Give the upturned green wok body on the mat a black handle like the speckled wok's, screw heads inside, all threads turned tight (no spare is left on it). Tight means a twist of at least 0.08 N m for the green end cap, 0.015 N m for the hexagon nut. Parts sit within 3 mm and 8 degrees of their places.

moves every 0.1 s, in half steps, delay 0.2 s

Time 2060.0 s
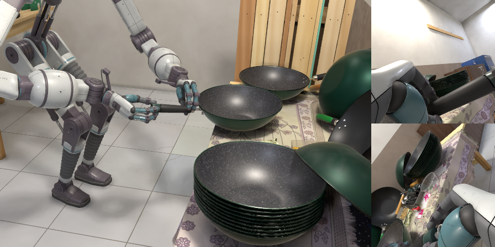C528 R473668604593518533526532409025t522528653i530572655m506575655e328616552 L507675618510562422460574554023t521464653i529421654m507420654e447648777

hold
Rt500510498
Rt500505499i500497499m500497499
Rt499500500i500501500m500501500
Rt500499500
Ri500501500m500501500
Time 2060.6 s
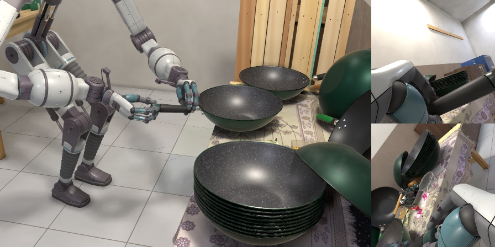C528 R473667604593518533526532409027t522526653i530573655m506575655e328616552 L507675618510562422460575554023t521464653i529421654m507420654e448648777

Rt500499500i500501500m500501500
Rt500499500i500501500m500502500
Rt499495500i500506500m500506500
Rt499492500i500513499m500512500
Rt499494500i499519499m500512500
Rt500498500i500513500
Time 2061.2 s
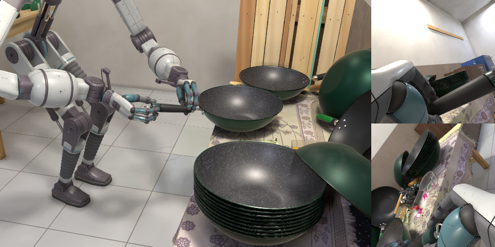C528 R473668605593518533526532409043t522520653i530583655m506585655e328616552 L507675618510561422460575553023t521464653i529421654m507420654e448648777

Rt500502500i500505500
Rt500503500i500499500
Rt500504500i500498500 Lt504479494
hold
Rt500503500i500499500m500500499
Rt500503500
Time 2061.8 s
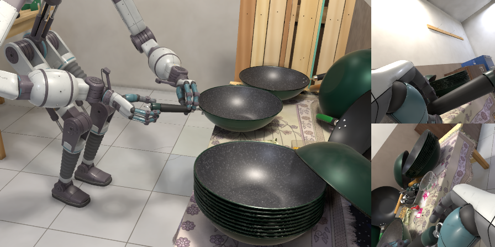C528 R473667605593518533526532409047t522523653i530591655m506590655e328616552 L507675618510561422460575553023t522463653i529421655m507420654e448648777

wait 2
R502500500463492487500e503508505
R500498502425486474500
R499498504412482467500
R499498504411482465500e515512503
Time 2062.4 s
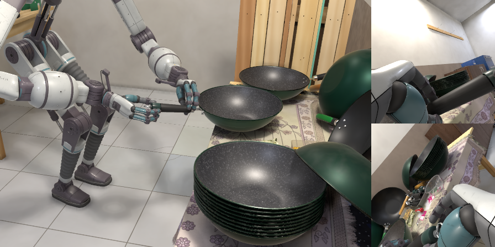C528 R473667605593519533533504406045t522525653i530590655m506590654e329618554 L507675618510561422460575553023t522463653i529421655m507420654e448648777

R499500504411482465500
R499500504412482467500
R499500504412480467500
R498500502410480467500e535486479
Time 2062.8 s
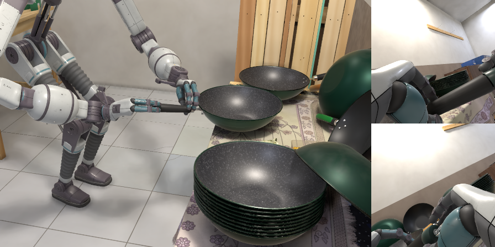C528 R472667605593519532537438430044t522525653i530590655m506590654e332620554 L507675618510561422460575553023t522463653i529421655m507420654e448648777

R500502502410480467500
R500502502412480467500
R498502500412480467500
R498502500410480467500e530462465
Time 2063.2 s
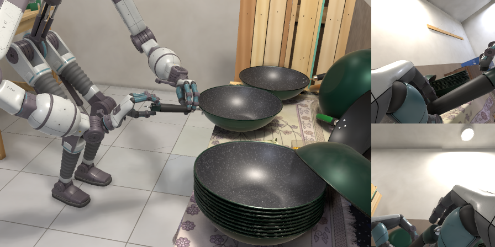C528 R472667606593518533520402499044t522525653i530590655m506590654e339616549 L507675618510561422460575553023t522463653i529420655m507420654e448648777

R500502498410480467500
R500504498410480467500
R500504498410480469500
R500502498410482469500e513440463 Lt505480495m499505498
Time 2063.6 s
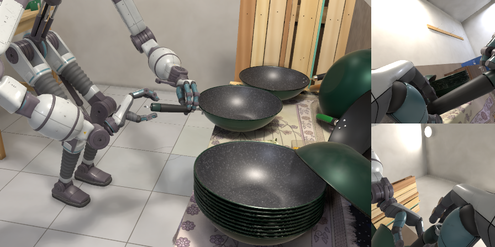C528 R472668606593517533496417555044t522525653i530590655m506590654e343608542 L507675618510561422460575553023t522463653i529420655m507420654e448648777

R501502496410482469500
R501502496410480469500
R499502496408480469500
R499500496410482469500
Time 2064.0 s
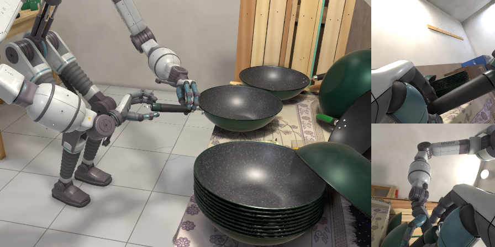C528 R472669606593517533473472592044t522525653i530590655m506590654e345596535 L507675618510561422460575553023t522463653i529420655m505419654e447648777

R501500496413482471500
R499502496415482472500
R501500496434486478500
R502498498456492486500e521458484
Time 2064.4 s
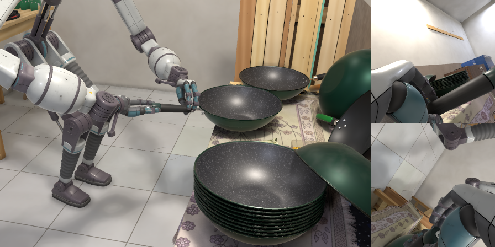C528 R472669605593517533463547580044t522525653i530590655m506590654e345584530 L507675618510561422460575553023t522463653i529420655m505419654e447648777

R500500498467494490500
R500500498467494490500
R500502498468494492500e526466489
R502500498470494492500
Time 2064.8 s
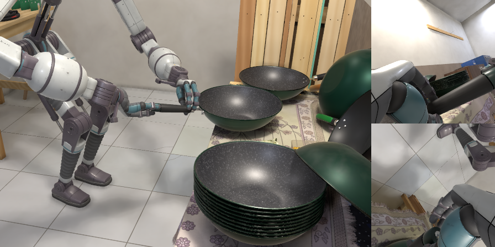C528 R472669605593517533464569563044t522525653i530590655m506590654e349576527 L507675618510561422460575553023t522463653i529420655m505419654e448648777

R500500498476494493500e525472491
R500502498480496494500e517482495
R500502498483498495500
R502500498483498495500
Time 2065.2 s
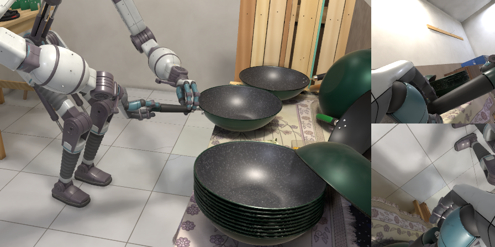C528 R472669605592518534467581549044t522525653i530590655m506590654e354570525 L507675618510561422460575554023t522463653i529420655m505420654e448648777

R502500498483496495500
R500500498483496495500 Lt503480494
R500500498482498493500
R500500498482498493500
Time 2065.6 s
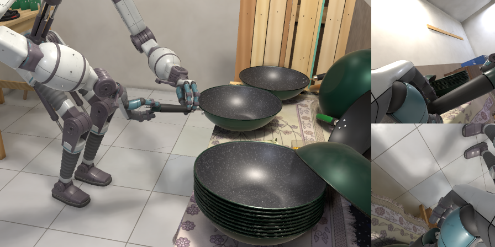C528 R472669605592518534468587539044t522525653i530590655m506590654e353571525 L507675618510561422460575554023t522463653i529420655m505420654e447648777

R502500498484498493500
R502500498484498493500
R500500500489498496500
R500500500496500499500
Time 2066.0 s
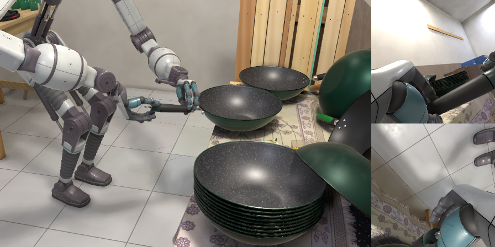C528 R472669605592518534472592527045t522525653i530590655m506590654e349576527 L507675618510561422460575553023t522463653i529420655m505420654e447648777

hold
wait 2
Rt500503500i500497500m500498500
Rt500505500i500495500m500496500
Rt500501500m500496500
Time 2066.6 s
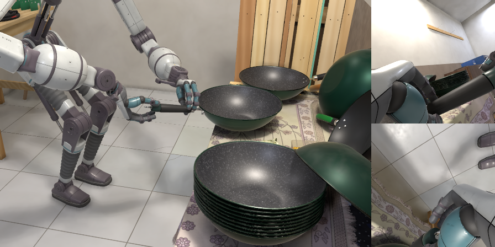C528 R472669605592518533473593525043t522526653i530589655m506589654e349576527 L507675618510561422460575553023t522463653i529420655m505420654e447648777

Ri500495500m500496500
Ri500495500m500496500
Ri500495500m500496500
Ri500495500m500496500
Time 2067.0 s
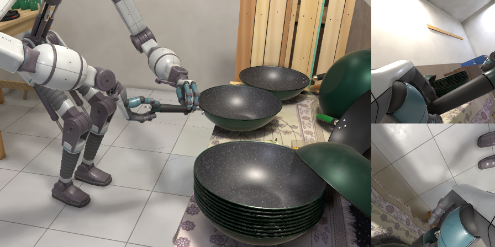C528 R472669604593518533473593525037t522526654i530583655m506584654e349576527 L507675618510561422460575553023t522463653i529420655m505420654e447648777

Ri500495500m500496500
Ri500495500m500496500
Ri500495500m500496500
Ri500495500m500496500
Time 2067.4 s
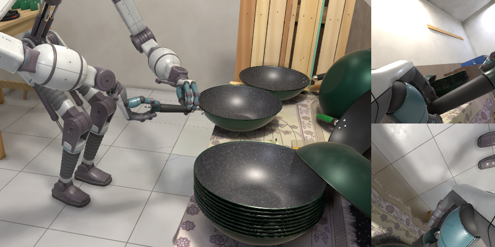C528 R472669604593518533473593525031t522526654i530577655m506579654e349576527 L507675618510561422460575553023t522463653i529420655m505420654e447648777

Ri500495500m500496500
Ri500499500m500496501
Rm500495501
Rt500505499i500497499m500500499
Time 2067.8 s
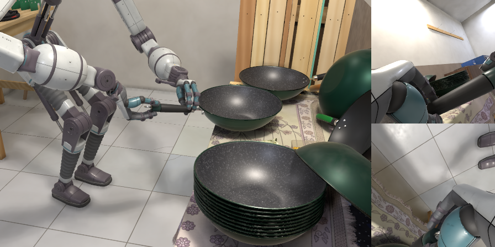C528 R472669605592518533473593525029t522525654i530573655m506575655e349576527 L507675618510561422460575553023t522463653i529420655m505420654e447648777

Rt500509499i500495499m500500499
Rt500511498i500494498m500499498
hold
Rm500497499
Rt500509499
Ri500494499
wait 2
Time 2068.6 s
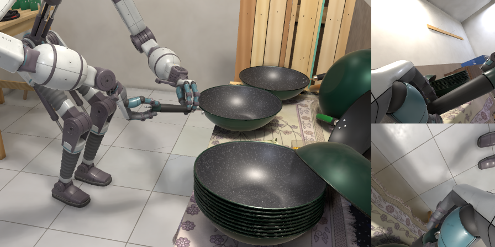C528 R472669604593518533473593525026t522527654i530573655m506576655e349576527 L507675618510561422460575553023t522463653i529420655m505420654e447648777

R500500500507502503500
R500500502515502505500
R500500502518502507500
R500500502518502507500
R500500502518502507500
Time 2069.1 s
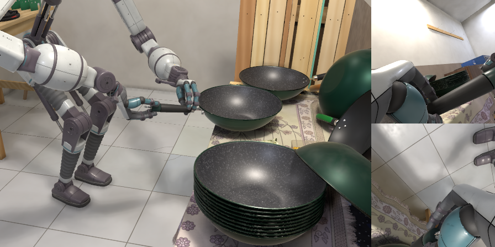C528 R472669605592518533470589534026t521527654i530572655m506576655e350574526 L507675618510561422460575553023t522463653i529420655m505420654e447648777

R500500502520502506500
R500500502520504506500
R500502500518504507500
R500500502516502507500
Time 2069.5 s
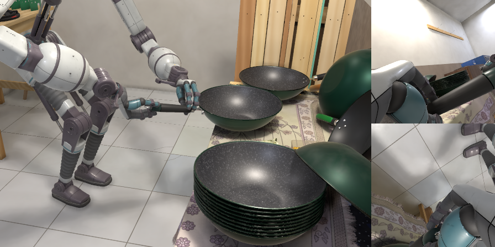C528 R472669605593518533467582547026t521527654i530572655m506576655e355569525 L507675618510561422460575553023t522463653i529420655m505419654e447648777

R500500502516502507500t502510499i499494498e487518505
R501500504517502505500t502510498m500496498
R501500504517502505500
R500498502515504505500t502511498i500493497
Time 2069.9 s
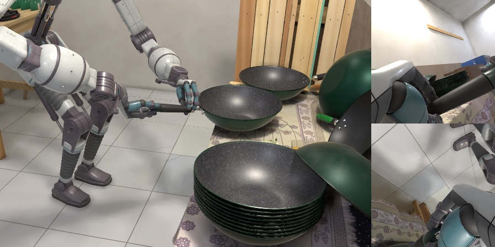C528 R472669605592518533465575557026t521528654i530572655m505576655e353571525 L507675618510561422460575553023t522463653i529420655m505419654e448648777

R500498502515504505500
R500500502518502507500
R500500502529504511500i499493498
R500500502542508514500
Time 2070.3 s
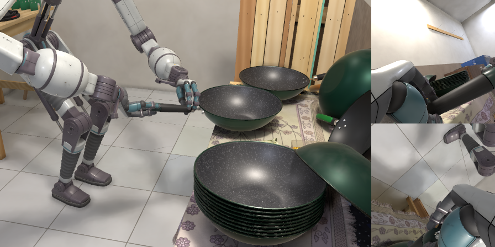C528 R472669605592519534463563568026t522528653i530572655m505575654e349576527 L507675618510561422460575553023t522463653i529420655m505419654e448648777

R500500502553510518500
R500500502559512521500 Lt502480494m501506498
R500498502564512522500
R500498502566512522500
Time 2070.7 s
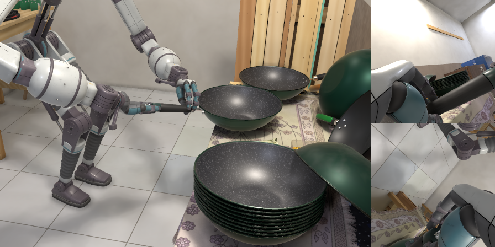C528 R472669605592519533463526589026t522528653i530573655m505575654e345585530 L507675618510561422460575553023t522463653i529420655m506419654e448648777

R502498502564514522500
R502500502564514522500
R500500502566512522500e504544520
R500500502566512522500
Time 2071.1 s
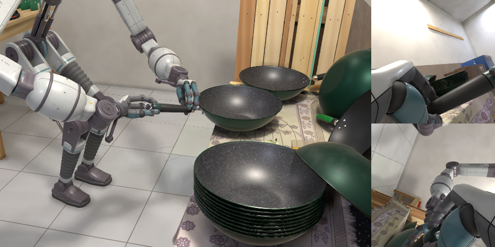C528 R472668605592519533470481594026t522528653i530573655m505575654e344594534 L507675618510561422460575553023t522463653i529420655m506419654e448648777

R502500502564514522500
R500500502564514522500
R500500502566512522500
R501500504566512524500
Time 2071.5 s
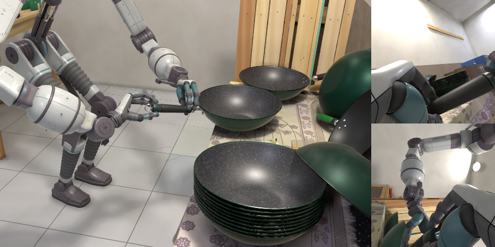C528 R472668605593518533486436575026t522528653i530573655m505575654e344603539 L507675618510561422460575553023t522463653i529420655m506419654e448648777

R500500502564512524500e495536525
R501502504564514522500
R501502504564514524500
R501502504566512524500
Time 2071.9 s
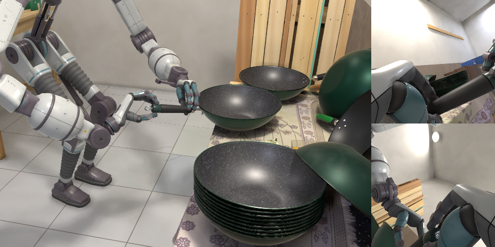C528 R472668605593518533508405531026t522528653i530573655m505575654e342611544 L507675618510562422460574554023t522463653i529420655m506420654e447648777

R501500504566512522500e486526521
R501500504564514524500
R501500504564514524500
R501500504564512524500
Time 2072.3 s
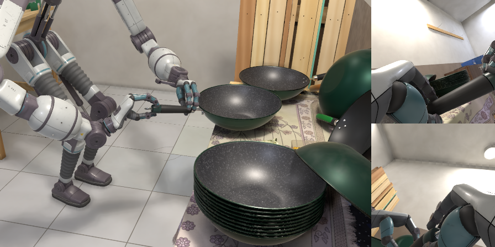C528 R472667605593518533523403488026t522528653i530573655m505575654e339616549 L507675618510562422460574554023t521463653i529420655m506420654e448648777

R501502504564512524500t500511498i500491497
R501502504566512524500
R499502504566512524500e480508514
R501502504564512524500
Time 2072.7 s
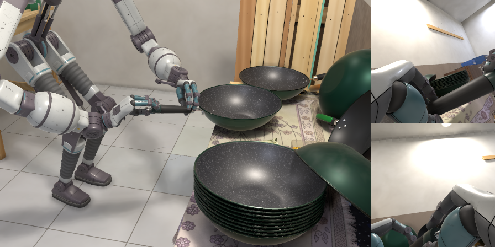C528 R472667605593518533535426443026t521528653i530573655m505576654e333619553 L507675618510562422460574554023t521464653i529421655m506420654e448648777

R501502504564512524500
R499502504564512524500
R501502506564512524500e488498502
R501502506566512525500
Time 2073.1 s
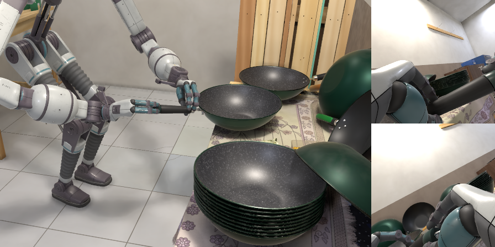C528 R473667604593518533537467413026t521528653i530573655m505576654e329620555 L507675618510562422460574554023t521464653i529421655m506420654e447648777

R501502504566512525500
R501502504564512524500
R499500504553510520500
R499500504529506513500
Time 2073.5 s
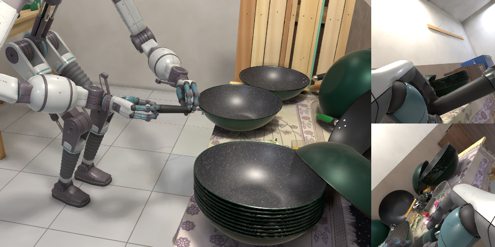C528 R473668604593518533530519406026t521528653i530573655m505576654e327618554 L507675618510562422460574554023t521464653i529421654m506420654e447648777

hold
hold
R501500504500498500500t501509499i499493498m501496499
Rt500504499i500497499m500498499
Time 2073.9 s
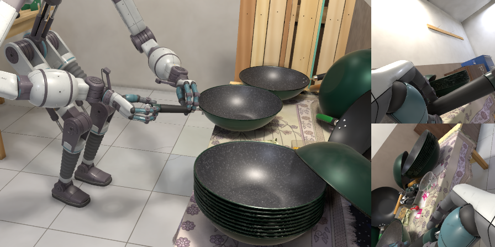C528 R473667604593518533526532409026t521528653i530573655m505576654e327617553 L507675618510562422460574554023t521464653i529421654m506420654e448648777

Rt499500500i500501500m500501500
Rt499500500
Rt500499500i500501500m500501500
Ri500501500m500501500
Rt500498500i500502500m500503500
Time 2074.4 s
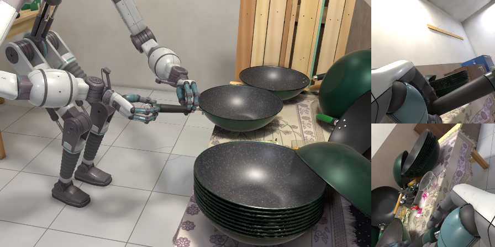C528 R473667604593518533526532409029t522526654i530575655m505577654e327617553 L507675618510561422460575554023t521464653i529421654m506420654e448648777

Rt500495499i500506499m500508500 Lt504479494m500504498
Rt500494500i499514499m500512500
Ri499517498m500511500
Rt500499500i500510500
Rt500502500i500503500
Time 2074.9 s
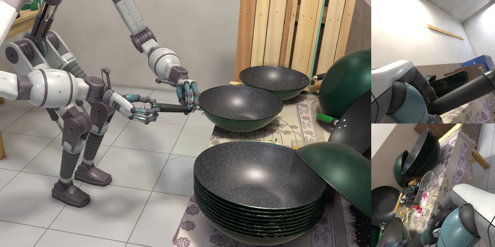C528 R473668605593518533526532409044t522521653i530585654m505586654e327617553 L507675618510561422460575553023t521463653i529421655m506420654e448648777

Rt500504500i500498501
Rt500504500
Rt500504500
hold
hold
